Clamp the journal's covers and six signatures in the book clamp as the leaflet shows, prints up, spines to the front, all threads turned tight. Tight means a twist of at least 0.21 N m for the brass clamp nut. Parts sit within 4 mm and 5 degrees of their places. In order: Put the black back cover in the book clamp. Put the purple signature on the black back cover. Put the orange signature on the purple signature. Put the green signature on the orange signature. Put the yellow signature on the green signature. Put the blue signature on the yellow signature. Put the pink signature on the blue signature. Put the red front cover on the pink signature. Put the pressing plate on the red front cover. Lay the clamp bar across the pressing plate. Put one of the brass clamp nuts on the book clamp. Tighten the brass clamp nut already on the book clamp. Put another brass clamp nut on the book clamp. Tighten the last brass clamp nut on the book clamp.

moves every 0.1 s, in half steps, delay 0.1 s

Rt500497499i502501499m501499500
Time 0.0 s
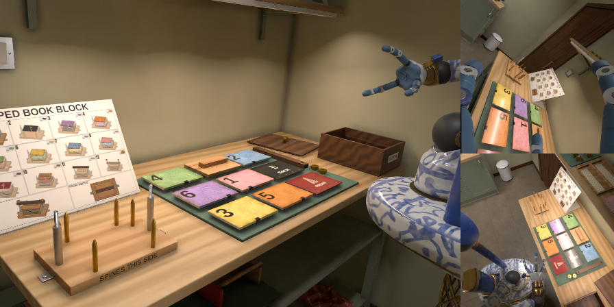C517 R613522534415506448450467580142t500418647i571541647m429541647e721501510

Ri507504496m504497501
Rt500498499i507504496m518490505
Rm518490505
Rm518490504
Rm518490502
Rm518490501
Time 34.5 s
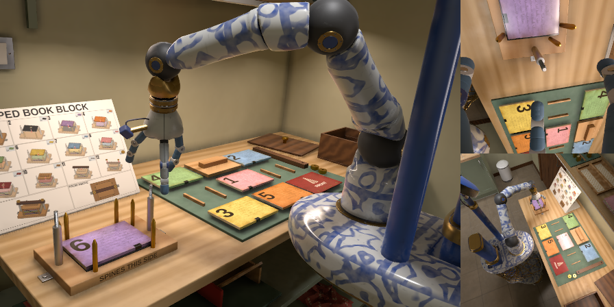C517 R471576470493598520481479596113t500410643i575544644m487508647e550487431

R589500572512500525500e593444521
R587504567514500521500
R587506567515500514500
R586508569516502506500
R585510570516502501500e543484513
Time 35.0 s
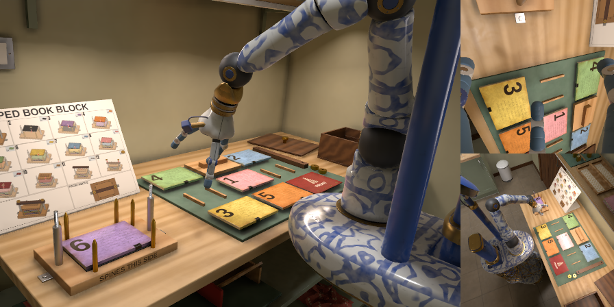C517 R494577489476592530486466593113t500410643i575544644m487508647e571475438

R583510569515504492500e526490513
R583512572514504485500e510496510
R581514572509502478500e493498510
R581516572505502474500e479498519
R579520571500504473500e472498534
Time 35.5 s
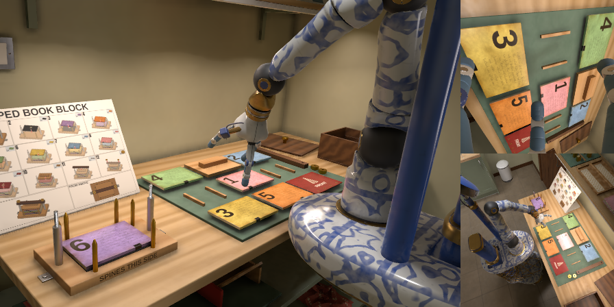C517 R517581508486591538483460590113t500410643i575544644m487508647e574473444

R579524571497502470500
R581526572492502471500
R581528572490502472500
R581530572488500475500
R578532569484500479500
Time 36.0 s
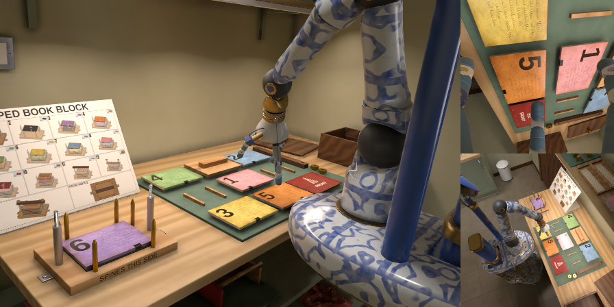C517 R540588526510594532476471593113t500410643i575544644m487508647e564473459

R576536568482500484500
R572540564487500488500
R553542543493500493500
R528542523497502497500
R512528508
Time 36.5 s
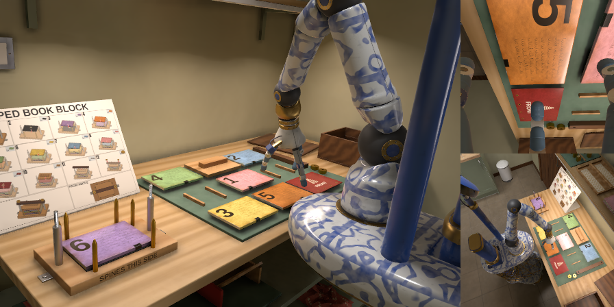C517 R557599541521596521472486595113t500410643i575544644m487508647e553478477

hold
R501500501
R500500500
Rt500498499
R500510500
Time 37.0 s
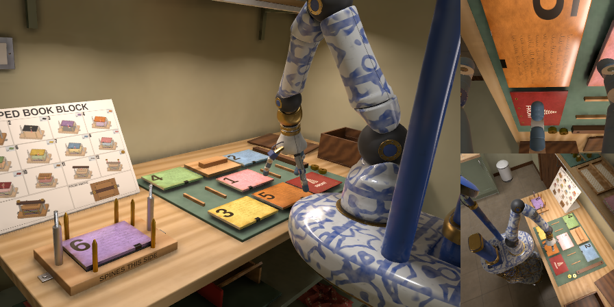C517 R557602541521596521473485595113t500410643i575544644m487508647e551479478

R501524501
R501536501
R501540499499500501500
R501536499
R500530500
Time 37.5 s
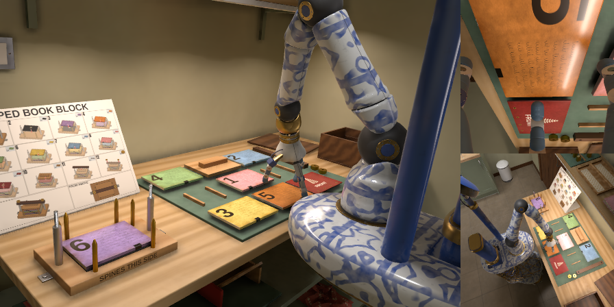C517 R558610542521596520473486595114t500408642i575544644m487508647e546483484

R500520500
hold
hold
hold
Rt500505502i498498501
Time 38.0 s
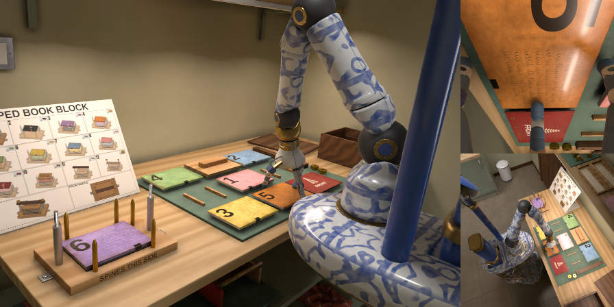C517 R558613542521596520473486595114t500408642i575544644m487508647e545484486

Ri497498501
Ri497498501
Rt500504501i497498501
Rt500505501i497498501
Rt500505501i497498501
Rt500506501i497498501
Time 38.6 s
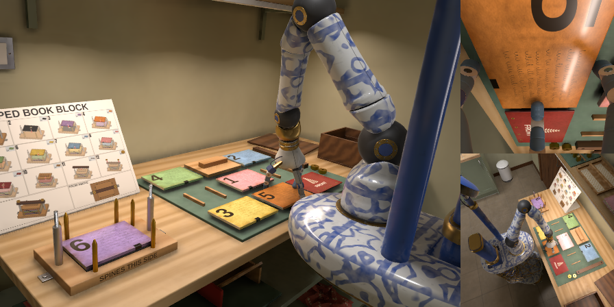C517 R558613542521596520473486595104t500417645i570540646m487508647e545484486

Rt500507501i497498500
Rt500507501i497499500
Rt500508501
Rt500509501i497498501
Rt500509501i495496502
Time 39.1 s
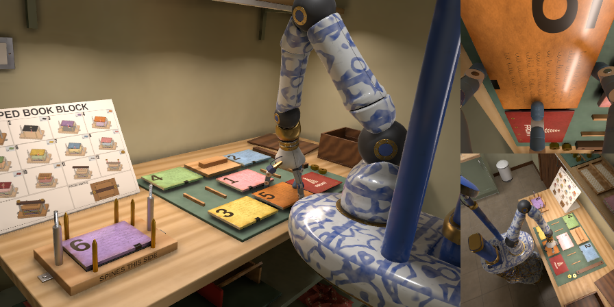C517 R558613542521596520473486595096t500426646i568541645m487508647e545484486

R500498500t500510501i494494503
R500486500t500510501i495492503
R500472500t500511501i495489503
R500458500t500511501i495489503
R500450500
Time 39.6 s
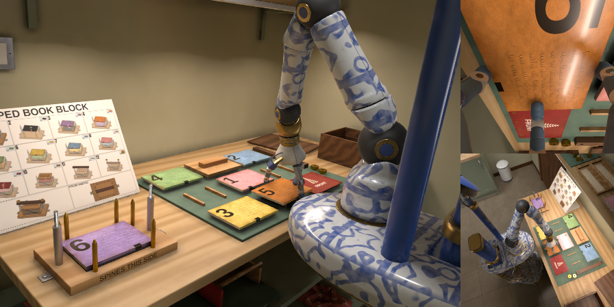C517 R558608542520596520473486595095t500432646i571542645m487508647e548481482

R500456500
R500468500
R499482501
hold
hold
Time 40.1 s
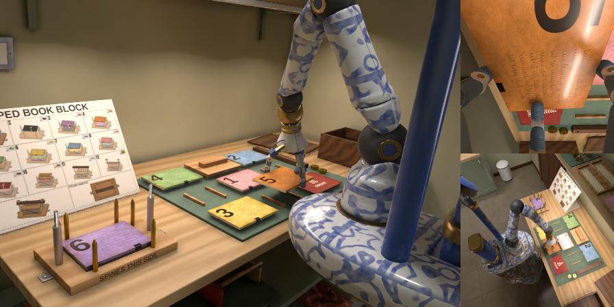C517 R558601541520596520473486595095t500432646i572542644m487508647e553478477

hold
R482494484
R462488467
R440480450e497496445
R426476439
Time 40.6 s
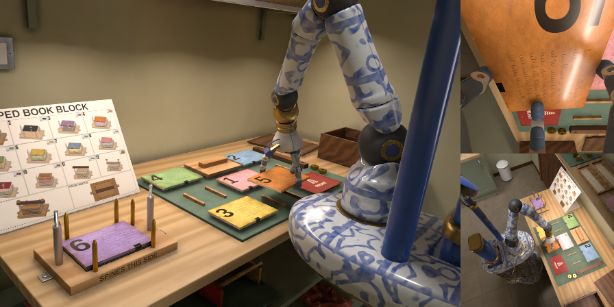C517 R550598535520596520473486595095t500432646i572542644m487508647e553477471

R418474432500502500500
R417474431
R418474432
R418474432
R420474431499502501500
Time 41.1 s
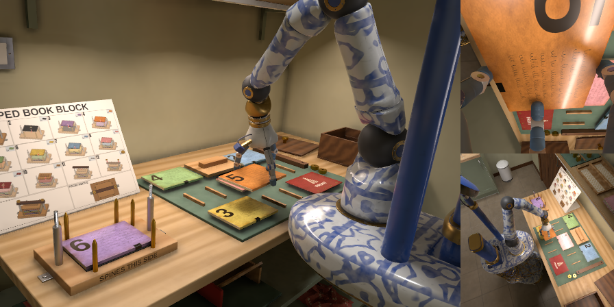C517 R528591517521596521474485595095t500432646i573542644m487508647e554477457

R417474431
R417474431
R418474432
R418474432499502501500
R417474431e475524466
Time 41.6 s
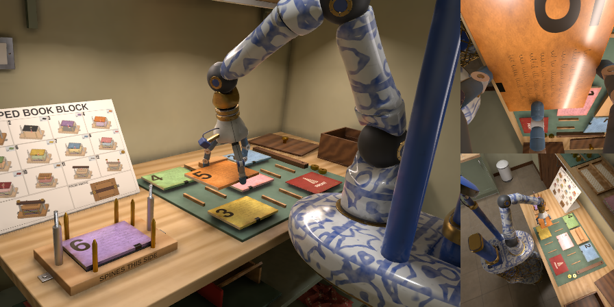C517 R506584498521596520475485596095t500432646i573542644m487508647e551481448

R417476431
R415480432499502501500
R417484434
R415486432
R415490430
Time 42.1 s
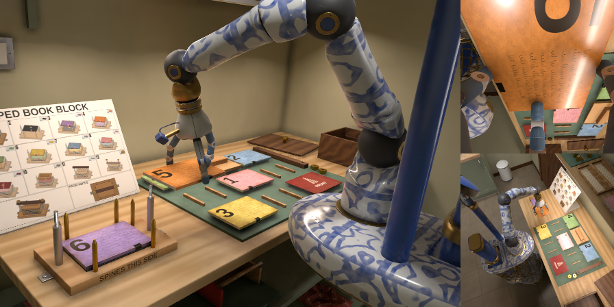C517 R483578479521596520476485596095t500432646i573542644m487508647e541489440

R415494430499502501500
R415496432
R415498432499502501500
R414504431
R415512435
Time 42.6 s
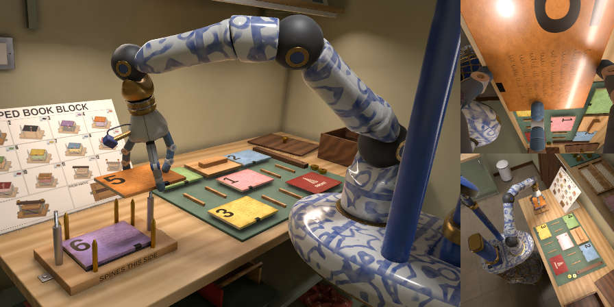C517 R460577460521596519477486596095t500432646i573542644m487508647e527505438

R434536450497502503500
R458556469
R478558485
R490548496e490528490
R497528500e497512492
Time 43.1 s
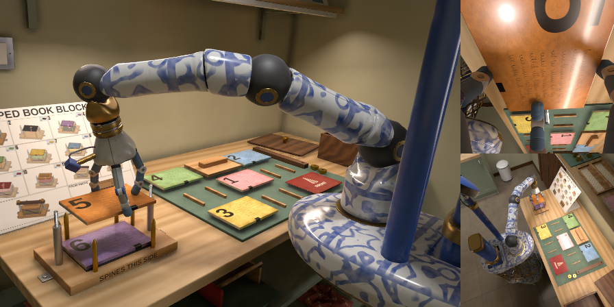C517 R450590452521596518478486597095t500432646i573542644m487508647e518520438

hold
hold
R500498503
hold
hold
hold
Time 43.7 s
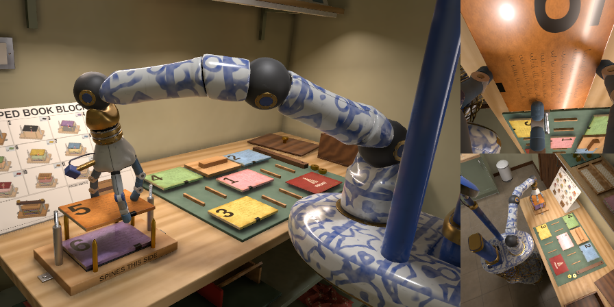C517 R450591452520596518478486597095t500432646i573542644m487508647e518521438

R501498501
hold
R500498500
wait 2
R500516500501500499500
R500532497
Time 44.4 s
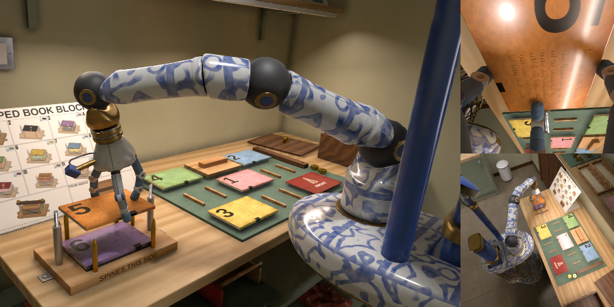C517 R450592452520596519478486597095t500432646i573542644m487508647e518521438

R500544497
R501548499
R500552500
R500556500
R501548501
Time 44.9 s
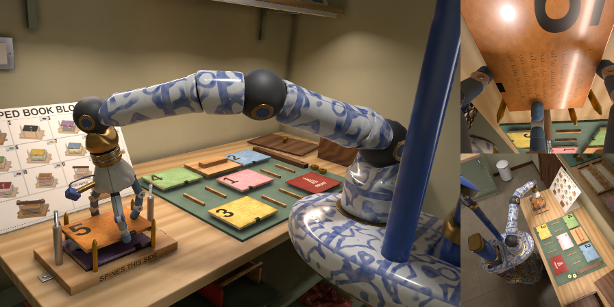C517 R450605451521596519478486597095t500432646i573542644m487508647e516527437

R501534501
R500518500
hold
Rt500499500
Rt500498501i494492503m500499499
Rt500498501i504502498
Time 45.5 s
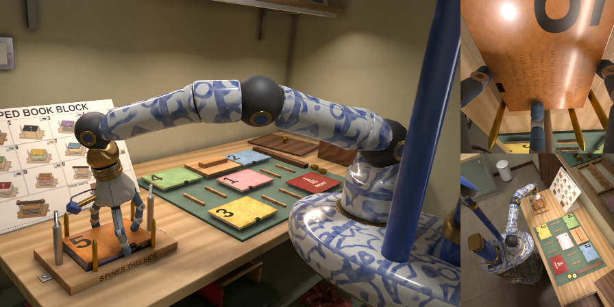C517 R450610452520596519478486597096t500430646i572541644m487508647e515529436

Ri507505496
Rt500501502i508506496
Rt500502502i505504497
Rt500501501i499500500m500500501
Rt500496500i497498502
Rt500492498
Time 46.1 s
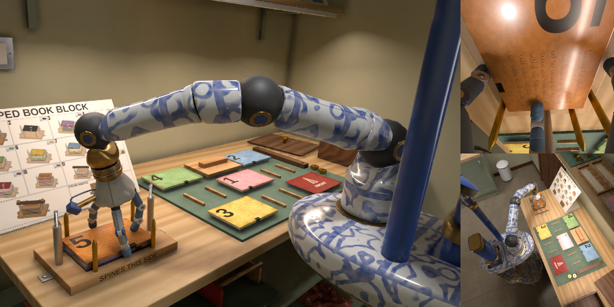C517 R450610452521596519478486597102t500429648i578546641m487508646e515529436

Rt500490497i498498501m500500501
Rt500492498m500501501
hold
Rt500497499m499501500
Rt500496499m498502500
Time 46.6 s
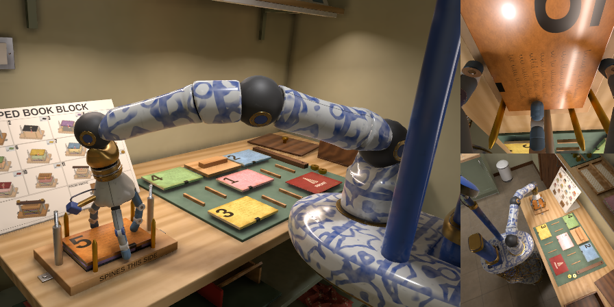C517 R450610452521596519478486597108t500417645i576544642m487508647e515529436

hold
R500498500t500494498
R500476500t500493497
R500448500t500493497
R500418500t500497499i500500501m501499500
R500402503
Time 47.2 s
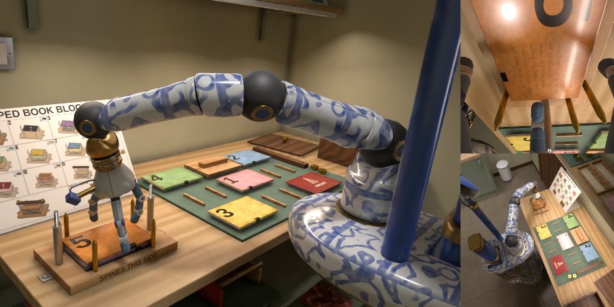C517 R450600451520596519478486597116t500407642i576544642m485509647e517524437

R502392510502502504500t500502501
R505396518502500510500t500502501i500500501e528442499
R510420534499500521500t500502501e549422488
R512450552498500531500e565408486
R517472567501498537500
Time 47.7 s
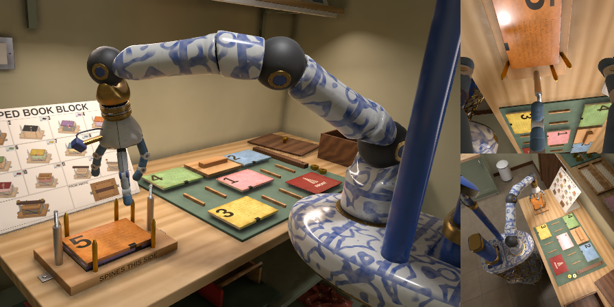C517 R451578459506598518481483597113t500410643i576544644m487508647e527506437

R518484574506498538500
R518490574507498537500
R520492576509500538500
R520494576511500538500
R520494576514500538500
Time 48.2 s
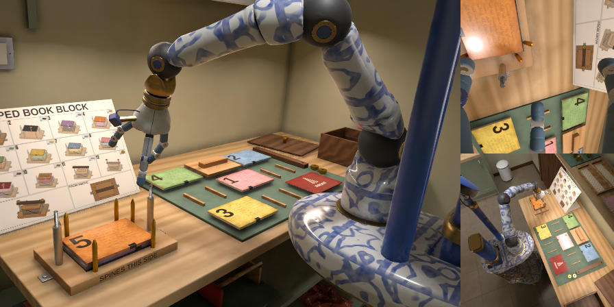C517 R455575479472593524488472595113t500410643i576544644m487508647e544488439

R517496581517502535500
R518500593519504529500
R518506598519504518500
R520510605519504506500
R518516607515504490500
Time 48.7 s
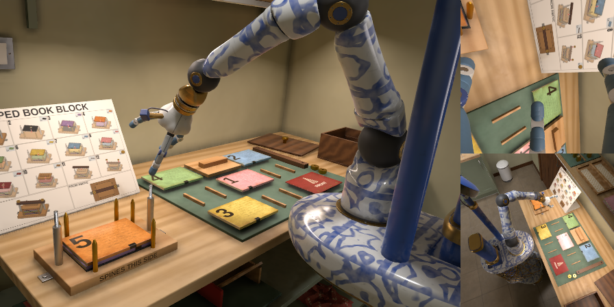C517 R459575505454580539498456590113t500410643i576544644m487508647e548483445

R517520603509504476500
R512522593503504467500
R512524582497504465500
R510526577493502463500
R509526576490500464500
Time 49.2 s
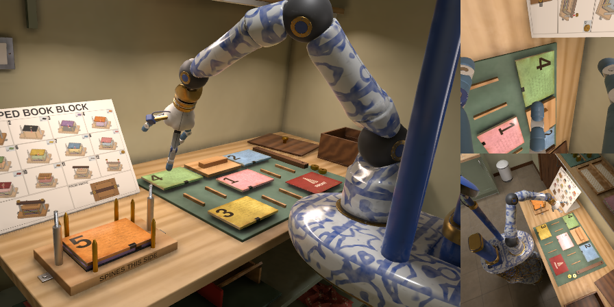C517 R463582529480589541487457589113t500410643i576544644m487508647e533491457

R510528577487500464500
R511532576486500465500
R511534576485500467500
R511538579482500467500
R512544582483500471500
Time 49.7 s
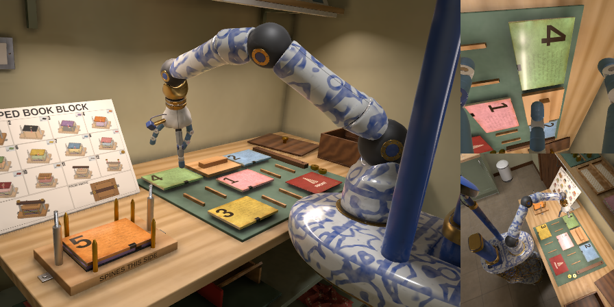C517 R467591549511596527475476594113t500410643i576544644m487508647e519510479

R511548579485500478500
R508548553491498489500
R504542525497498497500
R500522506
hold
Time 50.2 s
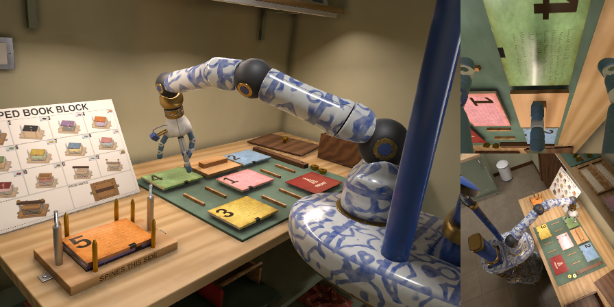C517 R470602561521596520473486595113t500410643i576544644m487508647e516526495

hold
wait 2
R500500500
hold
R499502499
hold
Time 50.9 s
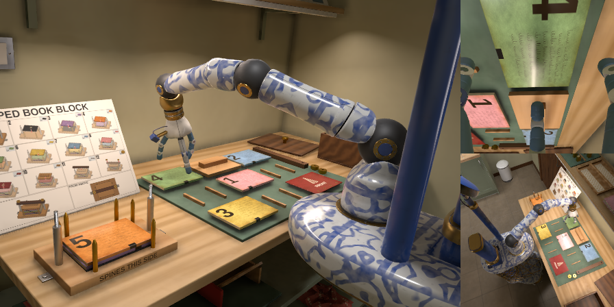C517 R469602561521596521473485595113t500410643i576544644m487508647e516526495

hold
hold
R503512500t500498499
R503528500
R501538499
R501540499500502500500
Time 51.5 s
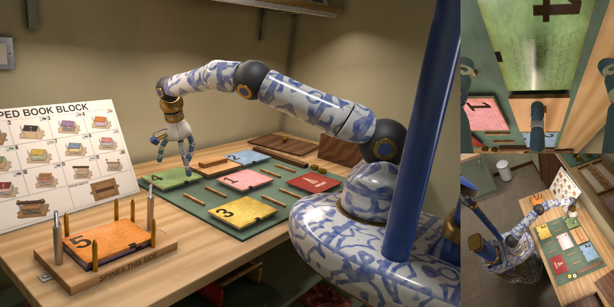C517 R470606561521596521473485595114t500409643i576544644m487508647e515528495

R501534499
R500526500
R500514500
R500504500
hold
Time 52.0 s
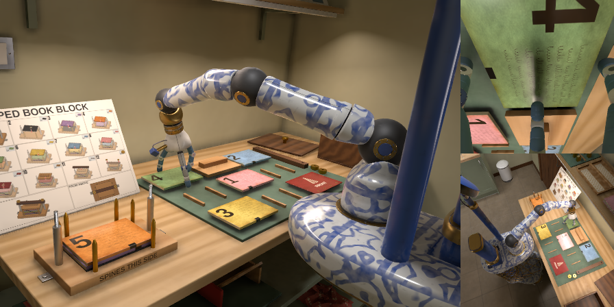C517 R470613561521596520473485595114t500408643i576544644m487508647e515531495

hold
Rt500505502i495497503
Rt500504501i496498502
Rt500504501
Rt500505501
Rt500506502i499499500
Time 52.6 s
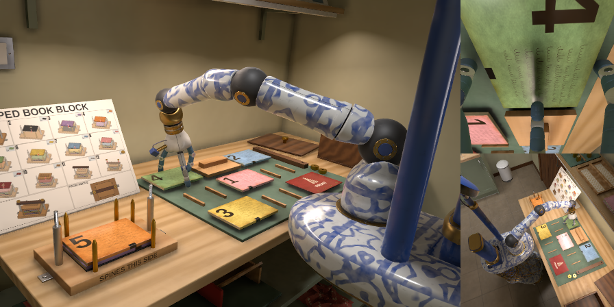C517 R470613561521596520473485595108t500414644i572542646m487508647e515531495

Rt500507502i499499500
Rt500507502i499499500
Rt500507501i498499500
Rt500507501
Rt500506500i497499500
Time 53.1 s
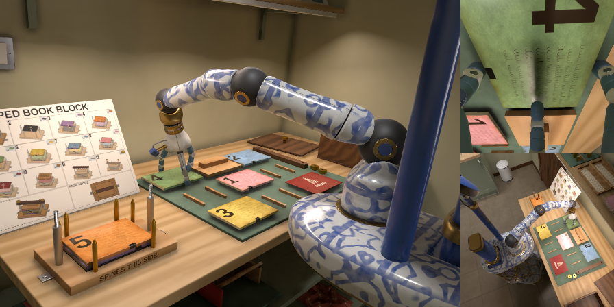C517 R470613561521596520473485595099t500425647i570540646m487508647e515531495

Rt500506500i497498501
Rt500506500i495497502
R500498500t500507500i494494502
R500486500t500509500i493493503
R500472500t500510501i494491503
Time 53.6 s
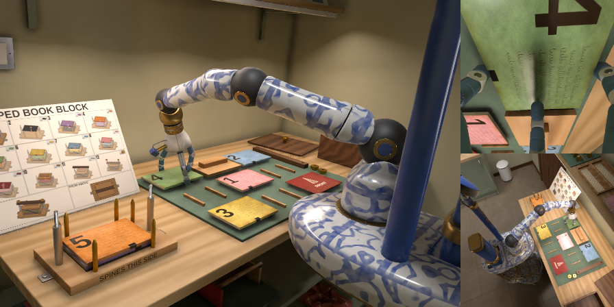C517 R470612561521596520473485595095t500429646i569542645m487508647e515530495

R500456500t500511502i494490503e501486493
R500450500
R500456500
R501468501
R501482501
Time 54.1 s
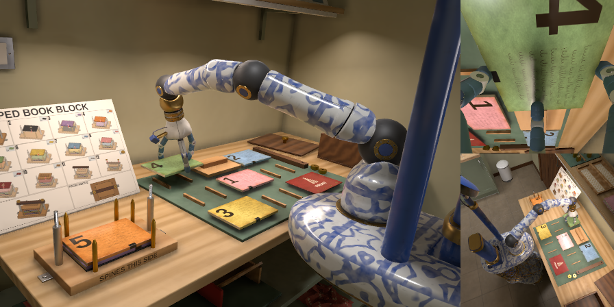C517 R470601561521596520473485595095t500432646i571542645m487508647e516526494

hold
hold
hold
R505492477
R511482453
R514470426
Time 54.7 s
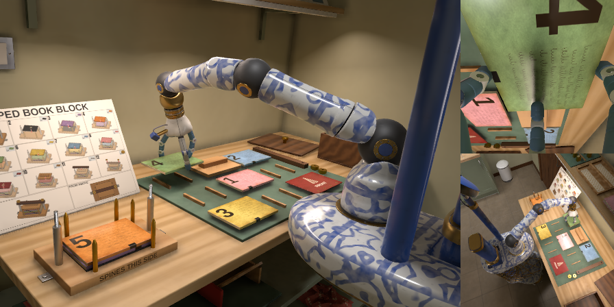C517 R470599558521596520473485595095t500432646i571542645m487508647e516521489

R512464410
R505462401
R498462400
R488462399
R481462400499502499500
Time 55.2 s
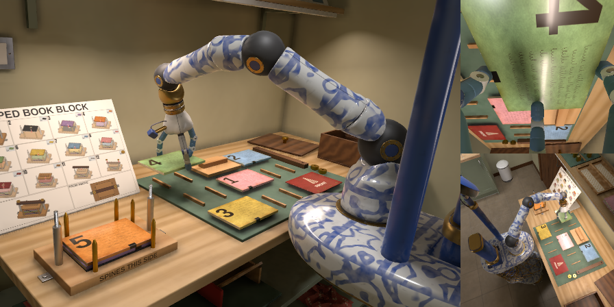C517 R471590533520596521473485595095t500432646i571542645m487508647e520506470

R475464400
R472466401499502501500
R472468401
R474472399
R472478401
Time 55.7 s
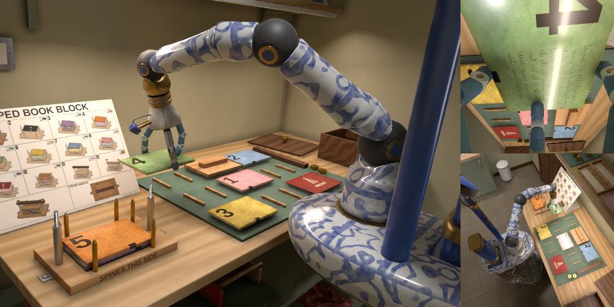C517 R465581506520596520475485596095t500432646i571542645m487508647e523502457

R471484399e498512458
R471488396499502501500e496516458
R471492396e494520462
R472496395
R471500396
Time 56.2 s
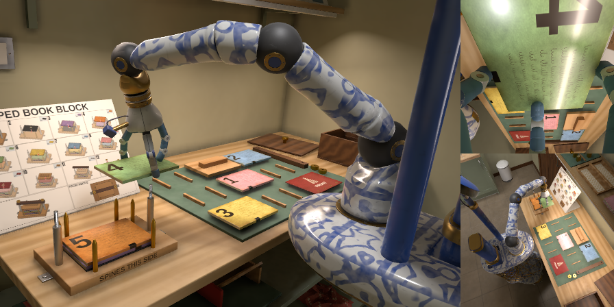C517 R457577478519596520475485596095t500432646i571542645m487508647e523507446

R471504396497502500500
R472514403
R480536427
R487556450499500501500
R493556475
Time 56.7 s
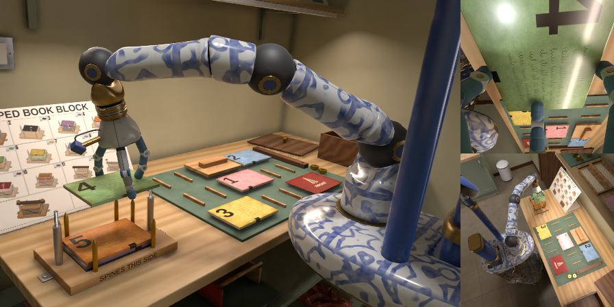C517 R450583454520596519476486596095t500432646i571542645m487508647e519517440

R498544493
R500526500
hold
hold
hold
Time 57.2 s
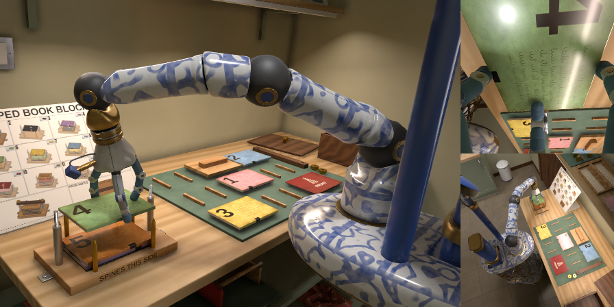C517 R450591452519596519476486596095t500432646i571542645m487508647e518519439

hold
R499514499500502500500
R498530496
R500538497501502501500
R501540499
R500546500
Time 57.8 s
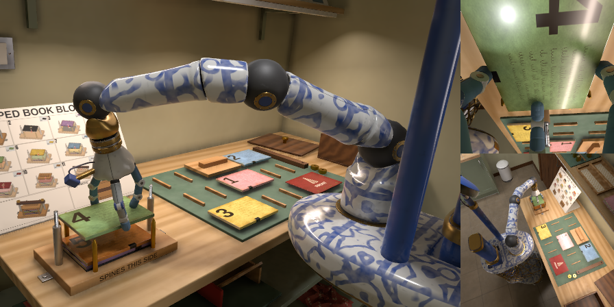C517 R449597452519596519478485596095t500432646i571542645m487508647e517522438

R500552500
R501542501
R501530501
R500516500
hold
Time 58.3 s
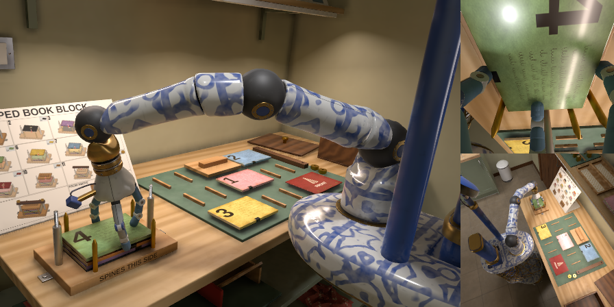C517 R449608452519596519478485596095t500432646i571542645m487508647e516526438

Rt500500501
R500502500t500499501i494492503m500499500
Rt500498501i504502498
R501502499500500500500i507505496m501500500
Rt500502502i507506496
R500502500m501500500
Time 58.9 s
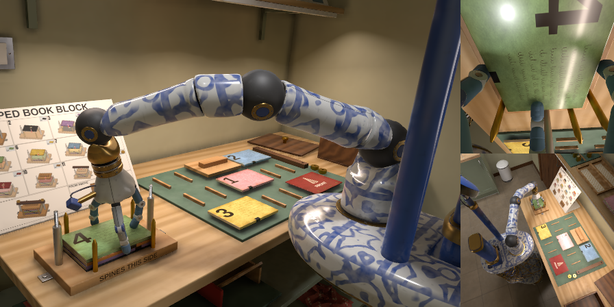C517 R449608452519596519478486596101t500429647i576545642m487508647e516526438

Rt500499500i499500500
Rt500495499i497498502m501499500
Rt500492498m500498500
Rt500494498i498498501
Rt500496499m500498500
Rt500497500
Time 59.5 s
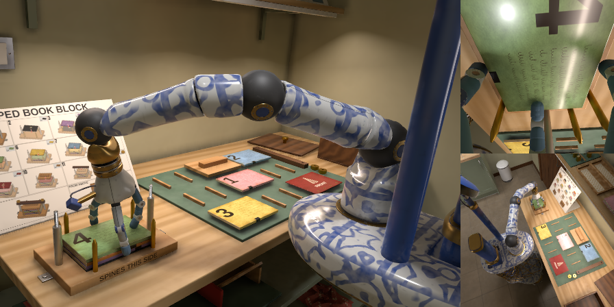C517 R449608452519596519478485596104t500421646i574544643m487508647e516526438

Rt500499500
Rt500498500m500498501
Rt500497499
R500498500t500494498
R500478500t500494498m500499500
R500452500t500494498m500500499
R500422500t500496499i500500501m500501499
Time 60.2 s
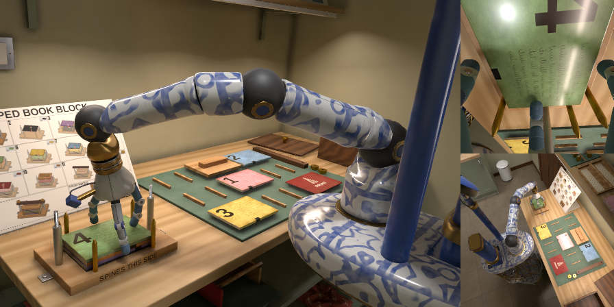C517 R449603452519596519478485596109t500413644i574544643m487506647e517524438

R501404501t500496499i501500501e514466502
R510396507500500506500t500497499m500501500
R519400512499500513500i500499501
R533424523498500523500
R545454531498498531500t500501500
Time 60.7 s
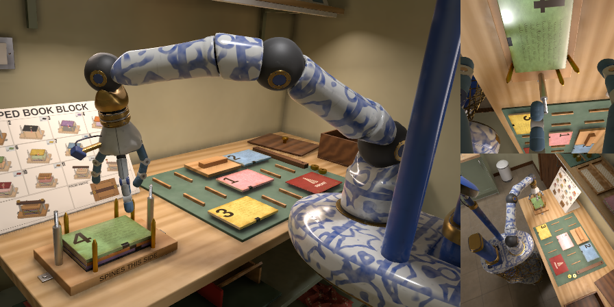C517 R453579454509598518479484597113t500409643i575544644m487507646e527505437

R557478536500498535500
R564488540501498537500
R565494544504500537500
R564496543504500537500
R565498541507500537500
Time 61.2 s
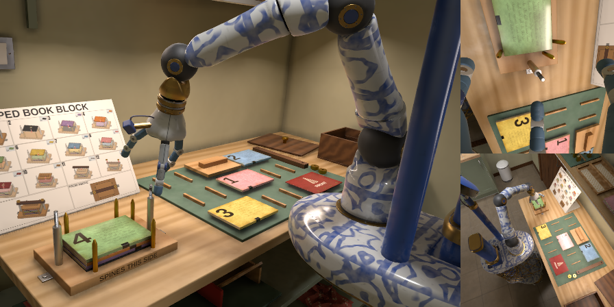C517 R468575465475595519485477596111t500410643i575543644m487507646e555481439

R568500544508500535500
R576504551511502529500
R583510558514504521500
R584516559513504504500
R584520559512504487500
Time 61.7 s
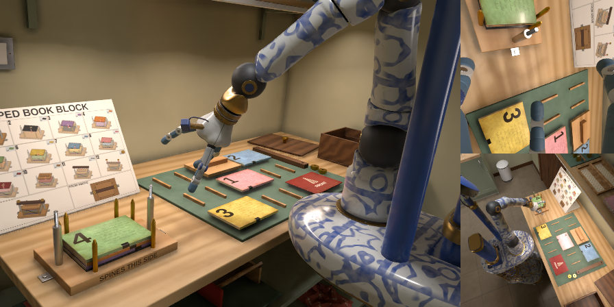C517 R488577479455585527492466594111t500410643i575543644m487507646e576472445

R573522557510504471500
R563522550506504464500e486502506
R556522546503502462500e472504510
R551522542501502460500e462504511
R548526542499502460500e452508510
